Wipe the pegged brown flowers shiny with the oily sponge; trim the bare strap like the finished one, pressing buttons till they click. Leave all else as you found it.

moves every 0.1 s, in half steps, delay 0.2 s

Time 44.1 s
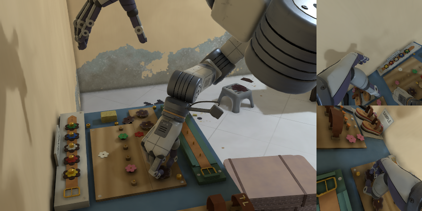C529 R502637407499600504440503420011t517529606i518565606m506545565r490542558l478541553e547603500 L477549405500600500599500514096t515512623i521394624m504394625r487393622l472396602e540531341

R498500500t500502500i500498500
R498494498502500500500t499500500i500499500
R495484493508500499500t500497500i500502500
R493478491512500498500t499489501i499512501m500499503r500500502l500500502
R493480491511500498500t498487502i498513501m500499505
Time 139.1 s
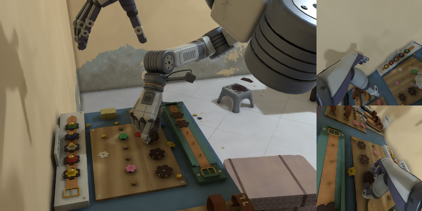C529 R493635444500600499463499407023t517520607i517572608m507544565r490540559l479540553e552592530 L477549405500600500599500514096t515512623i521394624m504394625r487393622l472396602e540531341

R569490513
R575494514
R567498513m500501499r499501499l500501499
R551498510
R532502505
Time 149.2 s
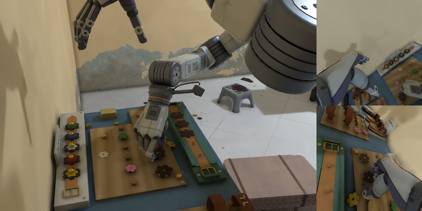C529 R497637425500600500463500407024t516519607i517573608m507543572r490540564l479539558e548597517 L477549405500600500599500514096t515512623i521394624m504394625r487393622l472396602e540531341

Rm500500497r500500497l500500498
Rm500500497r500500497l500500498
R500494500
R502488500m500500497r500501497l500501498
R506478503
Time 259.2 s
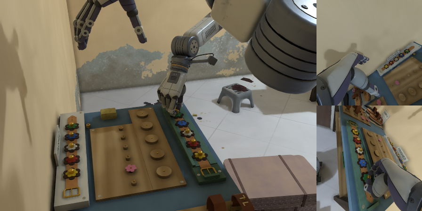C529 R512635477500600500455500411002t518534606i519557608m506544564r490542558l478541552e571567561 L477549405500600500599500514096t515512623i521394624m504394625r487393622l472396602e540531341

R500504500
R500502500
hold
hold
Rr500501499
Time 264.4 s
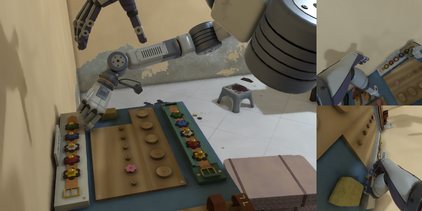C529 R440638465440580492506495400010t518529607i518565608m506543574r490541566l479539559e539586521 L477549405500600500599500514096t515512623i521394624m504394625r487393622l472396602e540531341

R500506500
hold
hold
hold
Rt500505500i500495500
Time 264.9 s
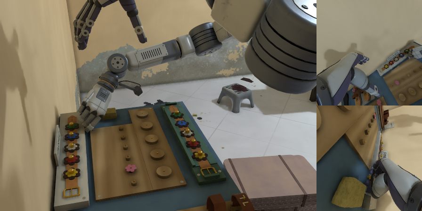C529 R440640465440580492506495400010t518529607i518565608m506543574r490541566l479539559e539586520 L477549405500600500599500514096t515512623i521394624m504394625r487393622l472396602e540531341

hold
hold
Ri501495500
Rt500501500i501495500
Rt500501500i501495500
Rt500499499i500499499
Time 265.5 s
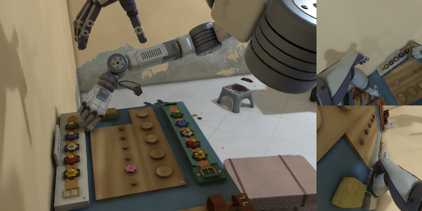C529 R440640465440580492506495400003t518534607i518559608m506543574r490541566l479539559e539586520 L477549405500600500599500514096t515512623i521394624m504394625r487393622l472396602e540531341

Rt500502498i500498498m500500498r500500498l500501498
Rm500500497r500500497l501500497
Rt500505498i500497499m500500497
Rm500500497r500500497l501501498
Ri501496499m500500497r500500497l500500498
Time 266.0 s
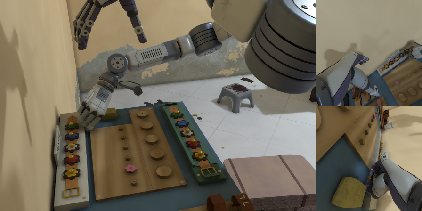C529 R440640465440580492506495400002t518533606i519557607m506543573r490541564l479539558e539586520 L477549405500600500599500514096t515512623i521394624m504394625r487393622l472396602e540531341

Rm500500497l500500498
Rt501504499m500500497r500500497l500500498
R500496500
R500490500m500500497r500501498l500501498
R500484500498502498500e496488512
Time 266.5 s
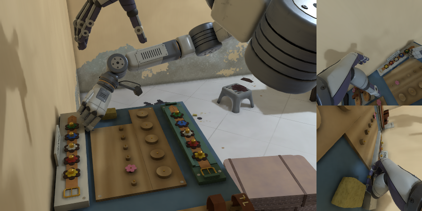C529 R440640465440580492506495400001t517534606i519557608m506543568r490540560l479539555e539586520 L477549405500600500599500514096t515512623i521394624m504394625r487393622l472396602e540531341

R502478500496502497500
R502476500491506492500m500501499r500501499l500501499
R504480499482512487500
R505484497471520479500
R509486493464528472500
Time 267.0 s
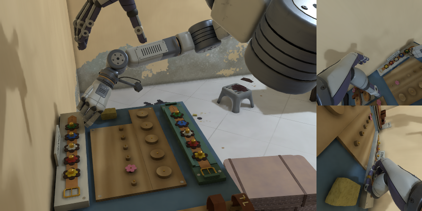C529 R440636465442581491504492400001t517534606i519557608m506543565r490541558l478541553e539584523 L477549405500600500599500514096t515512623i521394624m504394625r487393622l472396602e540531341

R512488490461532465500
R516492488460534461500
R516496487462536459500
R516498487464538458500
R516500487465538456500
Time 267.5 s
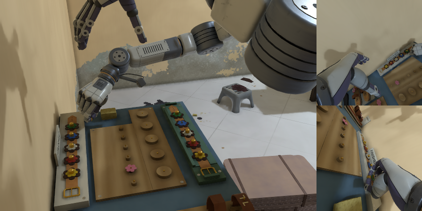C529 R444633463460589477475465410001t517534606i519557608m506544565r490542558l478541552e542586524 L477549405500600500599500514096t515512623i521394624m504394625r487393622l472396602e540531341

R516500487467538454500e508496515
R517500485469538452500e503488517
R517500485472536451500
R516502487476536449500
R517504485478536448500
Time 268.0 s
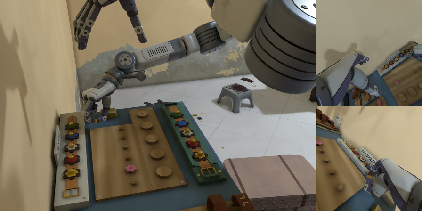C529 R449632458487590457430461440001t517534606i519557608m506544565r490542558l478541552e544586528 L477549405500600500599500514096t515512623i521394624m504394625r487393622l472396602e540531341

R514508486480534450500
R512512490483528455500
R507514495488524462500
R503514496493518468500
R500510498495512479500
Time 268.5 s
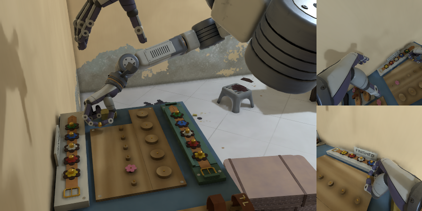C529 R453634454507582444407485466001t517534606i519557608m506544565r490542558l478541552e543583529 L477549405500600500599500514096t515512623i521394624m504394625r487393622l472396602e540531341

R500510500498506488500
R502510500
R500506500
hold
R500502500
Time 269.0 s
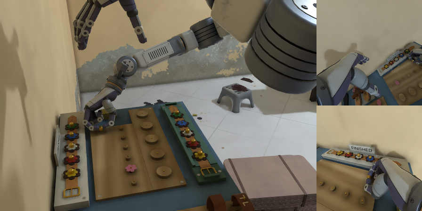C529 R454636454516578439403501476001t517534606i519557608m506544565r490542558l478541552e541583527 L477549405500600500599500514096t515512623i521394624m504394625r487393622l472396602e540531341

Rt502504498
hold
hold
hold
hold
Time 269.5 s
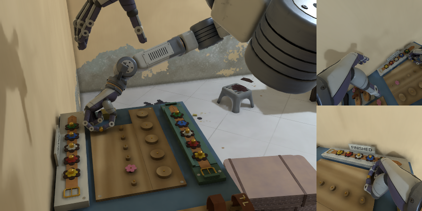C529 R454637454516578439403500476001t519534606i519557608m506544565r490542558l478541552e541583527 L477549405500600500599500514096t515512623i521394624m504394625r487393622l472396602e540531341

R502504500498500500500
R502506500
R500508500
R498504500
R500504500
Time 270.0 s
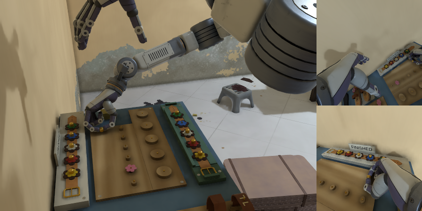C529 R455638454516577439403500476001t519534606i519557608m506544565r490542558l478541552e541584527 L477549405500600500599500514096t515512623i521394624m504394625r487393622l472396602e540531341

R500504500
hold
hold
hold
Rt500502499i500498499
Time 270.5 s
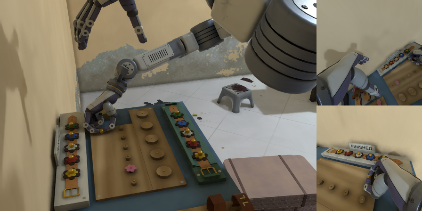C529 R454639454516577439403500476001t519534606i519557608m506544565r490542558l478541552e541584527 L477549405500600500599500514096t515512623i521394624m504394625r487393622l472396602e540531341

Rt500500501i500499500
Rt500498500i500502500
Rt500496500i500504500
Rt499493499i499509499m500500502r500500502l500500502
Rm500499506r500499505l501498503
Rt499498500i499505500m500499507r500499504l501498503
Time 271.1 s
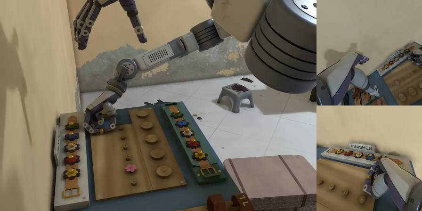C529 R454639454516577439403500476008t519530606i519561608m506544565r490542558l478541552e541584527 L477549405500600500599500514096t515512623i521394624m504394625r487393622l472396602e540531341

Ri499501500m500500506r500500504l500499502
R500494502m500500504r500500502l500500502
R499488504r500500502l500500502
R499484504506500503500m500500502r500500502
R500488500517498507500l500500502e488470514
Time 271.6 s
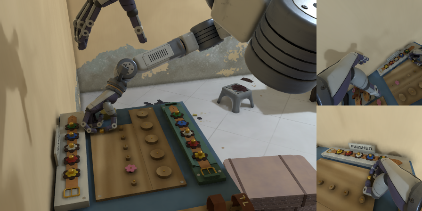C529 R454638454516577439403500476012t518528606i517566608m506543573r490541563l478540556e541584527 L477549405500600500599500514096t515512623i521394624m504394625r487393622l472396602e540531341

R501490496531498511500r500500502e483458515
R503492496542498513500r500499501l500500502
R503492494550498516500
R501490496556498517500
R501490496562498518500
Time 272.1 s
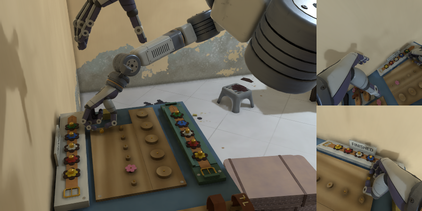C529 R454636455508592463403498474012t518528606i517566608m506543574r490541566l478539559e537575529 L477549405500600500599500514096t515512623i521394624m504394625r487393622l472396602e540531341

R501490494564496519500
R501494494562496518500
R501494494562498520500
R501496496560498518500
R501494496552498515500
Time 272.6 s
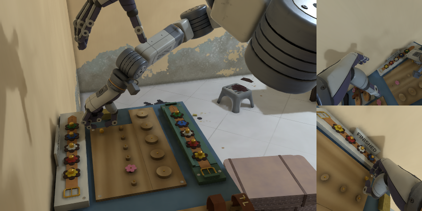C529 R454634455493599515404498471012t518528606i517566608m506543574r490540566l478539559e531571521 L477549405500600500599500514096t515512623i521394624m504394625r487393622l472396602e540531341

R501498496543498511500e479490456
R500498498533498510500
R500500500523498506500
R500498500513500504500
R500500502508500501500
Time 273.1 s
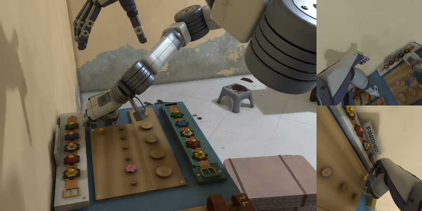C529 R454633456484586548405499469012t518528606i517566608m506543574r490540566l478539559e526570511 L477549405500600500599500514096t515512623i521394624m504394625r487393622l472396602e540531341

hold
hold
R500500500
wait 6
R500502500502502500500
R500506502504508501500
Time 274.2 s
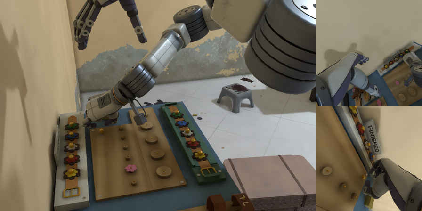C529 R454632456483585551405500469012t518528606i517566608m506543574r490540566l478539559e526570510 L477549405500600500599500514096t515512623i521394624m504394625r487393622l472396602e540531341

R502512502506512503500
R502514502508512503500
R500514500506508501500
R498512500502504500500
R500512500
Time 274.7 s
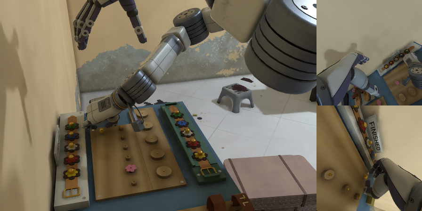C529 R454635457486582556403500476012t518528606i517566608m506543574r490540566l478539559e525572506 L477549405500600500599500514096t515512623i521394624m504394625r487393622l472396602e540531341

R500510500
R500510500
R500508500
R500506500
R500504500
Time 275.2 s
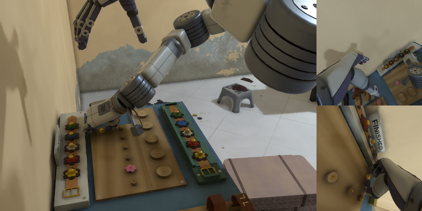C529 R454637457486582555403500476012t518528606i517566608m506543574r490540566l478539559e525573505 L477549405500600500599500514096t515512623i521394624m504394625r487393622l472396602e540531341

hold
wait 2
Rt500505500i501495500
hold
hold
Ri500495500
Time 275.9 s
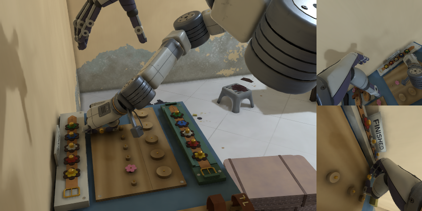C529 R454638457486582555403500476011t518528606i517565608m506543574r490540566l478539559e526573505 L477549405500600500599500514096t515512623i521394624m504394625r487393622l472396602e540531341

Rt500501500i500495500
Rt500497500i500495500
Rt500496500i501495500
Rt500501499i500499499m500500499
Ri500500499m500500497r500500498l501500498
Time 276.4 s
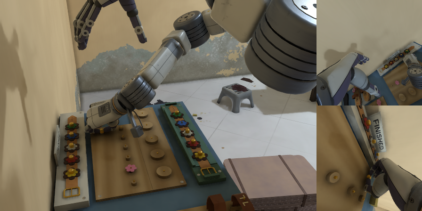C529 R454638457486582555403499476004t518532607i518558608m506543574r490540566l478539559e526573505 L477549405500600500599500514096t515512623i521394624m504394625r487393622l472396602e540531341

Rt500505499i500499499r500500497
Rt500502499m500500497l501500497
Rm500500497r500500497
Rt500502500l500501498
Ri501497499m500500498r499501498
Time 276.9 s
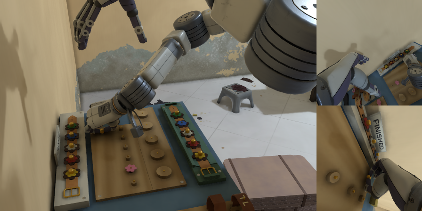C529 R454638457486582555403500476002t518533606i518557608m507543571r491540563l479539557e526573505 L477549405500600500599500514096t515512623i521394624m504394625r487393622l472396602e540531341

hold
hold
R500498500
R500494502496500499500
R500492502490500496500
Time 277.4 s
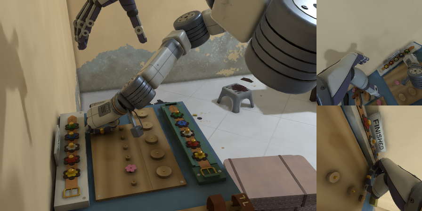C529 R454638457486582555403499476002t518533607i519557608m507543569r490541561l479540555e526573505 L477549405500600500599500514096t515512623i521394624m504394625r487393622l472396602e540531341

R500492502485500495500
R500492500477500494500
R497492504469500493500m500500499l500500499
R498494502459500489500t500502498e514494549
R497496504451500488500r500501499
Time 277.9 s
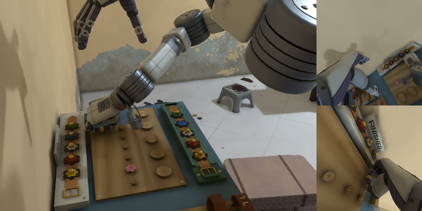C529 R454636457489589544403500476002t518533607i519557608m507543568r490541561l479540555e527572511 L477549405500600500599500514096t515512623i521394624m504394625r487393622l472396602e540531341

R499498504443500487500
R499500506442500484500i500497498
R499500504442500484500t500502499i500496498m500501499r500500499
R499500504442500484500m500501498r500500498l500500499
R499502504441502486500e526510537
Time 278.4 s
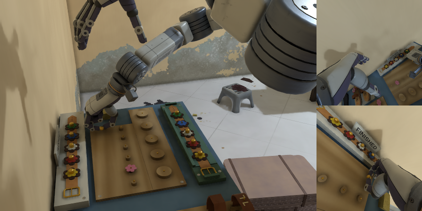C529 R454636456500600501403500476001t518534606i519557608m507543568r490542560l478540554e533574524 L477549405500600500599500514096t515512623i521394624m504394625r487393622l472396602e540531341

R497506504441502486500m500500498r500501498l500501498
R497508504447500487500
R498508502455500489500
R500506502465502492500
R500504500475500494500
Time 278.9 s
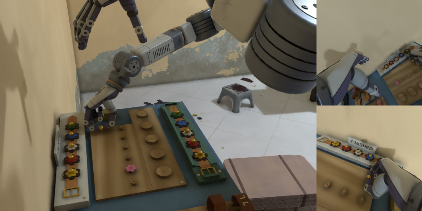C529 R454637455511589455403500477002t518534606i518557608m507544565r490542558l478541552e539578529 L477549405500600500599500514096t515512623i521394624m504394625r487393622l472396602e540531341

R500502500485500495500
R500502498490500498500
hold
hold
R500498500
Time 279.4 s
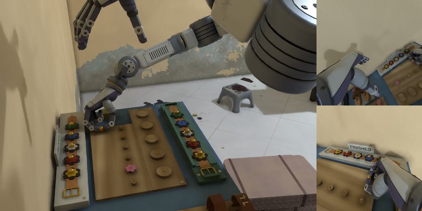C529 R454637454514579440403500477002t518534606i518557608m507544565r490542558l478541552e541582529 L477549405500600500599500514096t515512623i521394624m504394625r487393622l472396602e540531341

hold
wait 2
R500502500
R500504500500500498500
R500506500
R500506500
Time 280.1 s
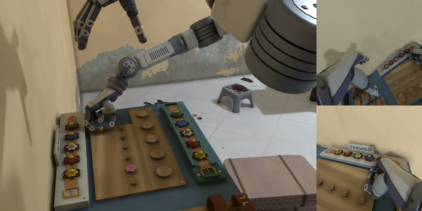C529 R454637454514579440403500477002t518534606i518557608m507544565r490542558l478541552e541582528 L477549405500600500599500514096t515512623i521394624m504394625r487393622l472396602e540531341

R500506500
R500506500
hold
hold
hold
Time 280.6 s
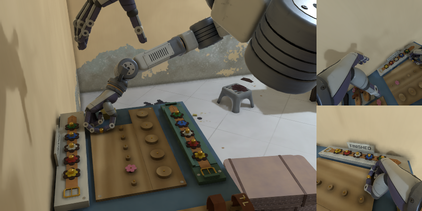C529 R454639455514579440403501477002t518534606i518557608m507544565r490542558l478541552e541583528 L477549405500600500599500514096t515512623i521394624m504394625r487393622l472396602e540531341

Rt500501500i500498499
Rt500499500i500499500
Rt500498500i500502500
Rt500496500i499504500
Rt500493501i499509500m500500502r500500502l500500502
Rt500494500i499509499m500499505r500500503l501499504
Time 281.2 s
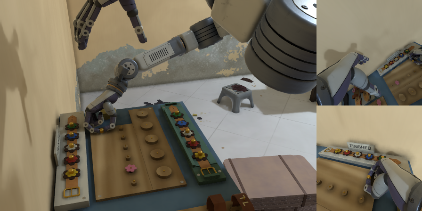C529 R454639454514579440403501477004t518532606i518558608m507544565r490542558l478541552e541583528 L477549405500600500599500514096t515512623i521394624m504394625r487393622l472396602e540531341

Rt500498500i499509500m500499507r500500504l500499503
Ri500504500m500500506r500498505l501498504
R500498500500498500500t500502500i500499500m500500504
R500492502502498502500t500502499r500498504l501499503
R500488502507494505500t500503499i500496499m500500499r500500499l501500500
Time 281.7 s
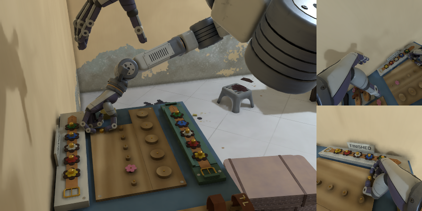C529 R454639455514579440403501477013t518527607i517568608m507543572r490541563l478540557e541583528 L477549405500600500599500514096t515512623i521394624m504394625r487393622l472396602e540531341

R500490502514488512500t500503499m500500497r500500497l500501498
R500490498523482518500t499500500i500499500m500500501r500500501l500500501
R501492496531476521500t500498501i500501501r500500502
R501490496537470524500r500500502l500500502
R501490496542464525500r500500502l500500501e477466494
